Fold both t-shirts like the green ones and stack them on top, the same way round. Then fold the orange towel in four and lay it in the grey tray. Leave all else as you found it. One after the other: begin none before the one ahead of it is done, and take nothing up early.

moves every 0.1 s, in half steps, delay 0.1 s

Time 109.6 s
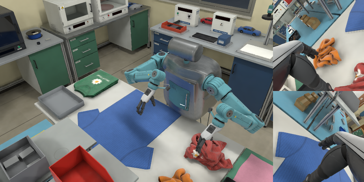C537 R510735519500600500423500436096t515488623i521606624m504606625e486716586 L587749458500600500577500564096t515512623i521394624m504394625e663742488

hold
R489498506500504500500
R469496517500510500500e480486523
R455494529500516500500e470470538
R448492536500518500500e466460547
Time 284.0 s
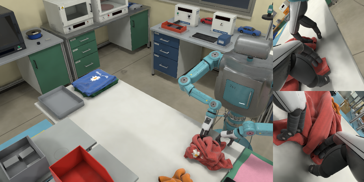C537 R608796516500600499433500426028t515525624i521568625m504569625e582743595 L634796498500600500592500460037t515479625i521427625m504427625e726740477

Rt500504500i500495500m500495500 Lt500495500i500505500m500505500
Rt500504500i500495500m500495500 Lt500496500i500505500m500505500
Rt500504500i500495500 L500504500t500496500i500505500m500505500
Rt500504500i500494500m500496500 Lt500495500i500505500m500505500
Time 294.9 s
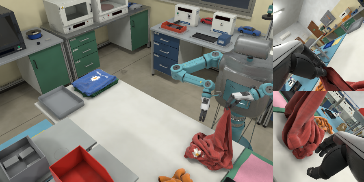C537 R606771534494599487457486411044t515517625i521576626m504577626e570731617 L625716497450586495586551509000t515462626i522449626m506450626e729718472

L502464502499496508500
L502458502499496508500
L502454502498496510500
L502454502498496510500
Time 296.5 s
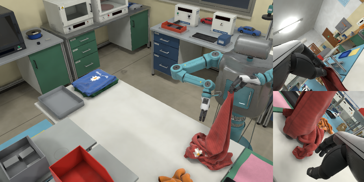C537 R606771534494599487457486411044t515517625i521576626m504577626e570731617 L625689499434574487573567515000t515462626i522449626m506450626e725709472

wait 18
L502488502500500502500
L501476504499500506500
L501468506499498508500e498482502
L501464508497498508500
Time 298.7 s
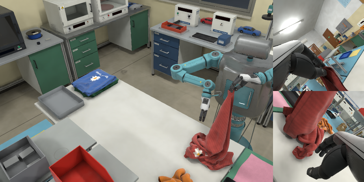C537 R606771534493599487457486411044t515517625i521576626m504577626e570731617 L625686499433573487572568515000t515462626i522449626m506450626e724708472

L503460509497498508500
L503458509498496510500
L502456511498496510500
L502456511496498510500
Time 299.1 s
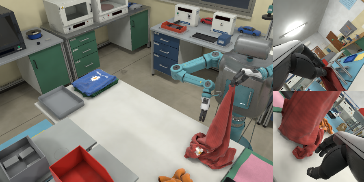C537 R606771534493599487457486411044t515517625i521576626m504577626e570731617 L625678501429569484567573515000t515462626i522449626m506450626e723704473

L503458509496498510500
L503462507499498508500
L503466507499498508500
L503472507499498506500
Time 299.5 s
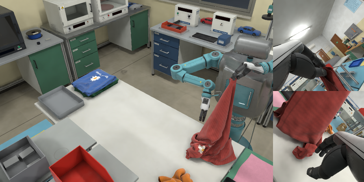C537 R606771534493599487457486411044t515517625i521576626m504577626e570731617 L625669502425564482562577515000t515462626i522449626m506450626e720700474

L501484504
hold
hold
hold
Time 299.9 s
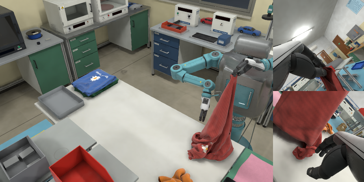C537 R606771534493599487457486411044t515517625i521576626m504577626e570731617 L626665503424562481560579515000t515462626i522449626m506450626e719699474

hold
hold
hold
hold
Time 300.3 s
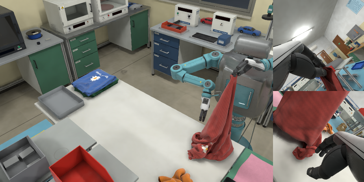C537 R606771534494599487457486411044t515517625i521576626m504577626e570731617 L626665503424562481560579515000t515462626i522449626m506450626e719699474

hold
hold
hold
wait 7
R505498497498498502500t500496500i500504500m500504500 L495492495500498502500
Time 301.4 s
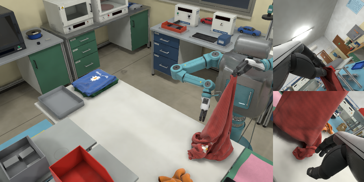C537 R606771534493599487457486411044t515517625i521576626m504577626e570731617 L626665503424562481560579515000t515462626i522449626m506450626e719699474

R509494495493494503500t500491500i500509500m500509500 L487486490497498504500
R513490494489492502500t500487500i500512500m500512500 L482480487497496506500
R515488494487492504500 L480478487497496508500
R515488492485490504500 L478476484499494508500
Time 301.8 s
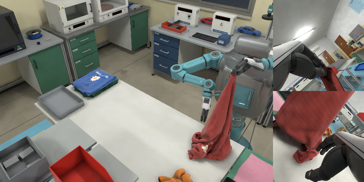C537 R608770533492598482461480410063t515508625i521586626m504586626e570731617 L623662501422559479557581515000t515462626i522449626m506450626e717698475

R518488491485488504500 L477474482499494508500
R518486491485488506500 L475472482497494508500
R518486491485488506500 L477470480497494508500
R518488491485490506500 L477470480496494510500
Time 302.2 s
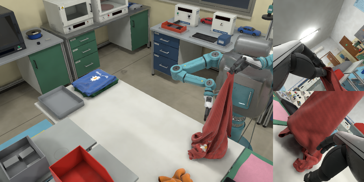C537 R611767530491595470469469410070t515504625i521589626m504589626e570733618 L617656497420555474552584516000t515462626i522449626m506450626e713697476

R517488493485490506500e499502504 L477472482496494510500
R517488493485490504500 L476476484497494508500
R513488492487490504500 L478478484499496508500e487492506
R513490494489492502500 L482480487499496506500e493490505
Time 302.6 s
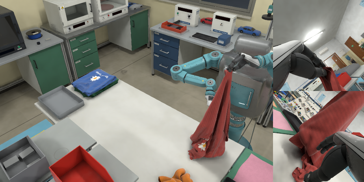C537 R615764528490591460477458412070t515504625i521589626m504589626e570734619 L612650493418549470547587516000t515462626i522449626m506450626e709695477

R511492496491492503500 L488484488497496506500e491494505
R507496497 L493490493
L496498497
R500498498498500500500
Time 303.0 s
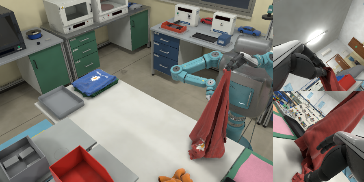C537 R617763527490589455482454413070t515504625i521589626m504589626e571735620 L610648491418547468544588516000t515462626i522449626m506450626e707694478

hold
R500500502
hold
hold
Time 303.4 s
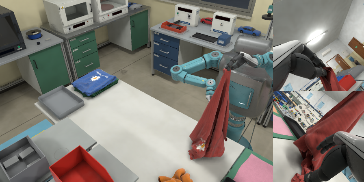C537 R617762527490588454482453414070t515504625i521589626m504589626e571735620 L610648491418547468544589516000t515462626i522449626m506450626e707694478

hold
hold
hold
hold
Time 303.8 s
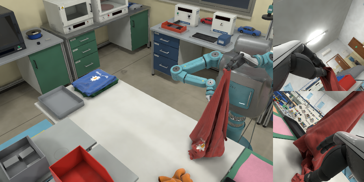C537 R617763527490588454482453414070t515504625i521589626m504589626e571735620 L610648491418547468544589516000t515462626i522449626m506450626e707694478

hold
hold
hold
hold
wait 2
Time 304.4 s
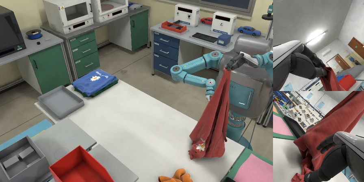C537 R617763527490588454482453414070t515504625i521589626m504589626e571735620 L610648491418547468544589516000t515462626i522449626m506450626e707694478

hold
hold
hold
hold
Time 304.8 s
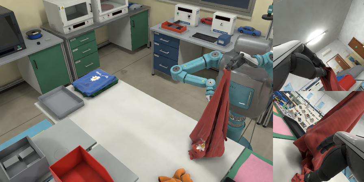C537 R617763527490588454482453414070t515504625i521589626m504589626e571735620 L610648491418547468544589516000t515462626i522449626m506450626e707694478

hold
R489500508t500503500i500497500m500496500 L495514507503502496500
R477498515502502500500t500509500i500491500m500490500 L490528513503504494500
R471496520504502499500t500510500i500489500m500488500 L485538518501506492500
R469494519t500510500i500489500m500489500 L485542518502506490500
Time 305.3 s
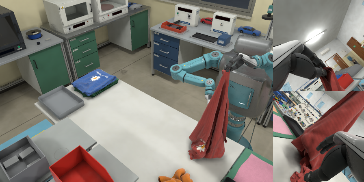C537 R614762529490589455481454413064t515507625i521586626m504585626e570734623 L609651492418549470546587517000t515462626i522449626m506450626e706695478

R466494521502500498500t500509500i500495500m500494500 L485546520502508490500
R464494523504502499500t500502500i500496500 L482548521504508490500
R462492524t500503500 L482552523504508488500
R459492526504500501500t500501499i500497499m500498499 L480556525502508486500
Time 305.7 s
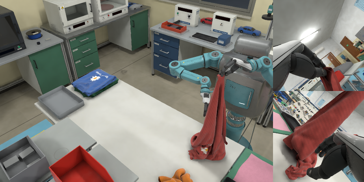C537 R607761533491590457480456412043t515517625i521576626m504575626e569730632 L605660496420555475552584516000t515462626i522449626m506450626e705699478

R457492530504500499500t501508499i500494499m500497499 L479560527502508486500e494514499
R455492531504502499500t500502500i500499500m500499500 L479562529504510486500
R455492531504502499500i500502500m500501500e506470554 L479562529504510486500
R454492533504502499500 L477566529504510486500
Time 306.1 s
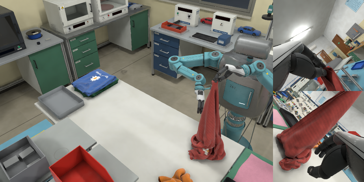C537 R598760539491591460479459411035t516521624i521571625m504573625e569726643 L601674502425563481561578514000t515462626i522449626m506450626e703702478

R452492535506502499500 L477568531505510485500
R450490537506502499500 L475570532505510485500
R450488537504502499500 L475570532503510484500
R451490539504502499500 L475574532503512484500
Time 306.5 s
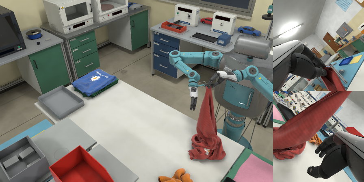C537 R588758547491593463478462410039t515520625i521574625m504574625e571720655 L596688509431571488570570511000t515462626i522449626m506450626e699707479

R451490541506502499500 L476572535503512484500e483520507
R451488541506502499500 L474574534501512484500e480516509
R451486541504502499500 L476574537501514484500
R449486542504502499500 L476576537499514482500
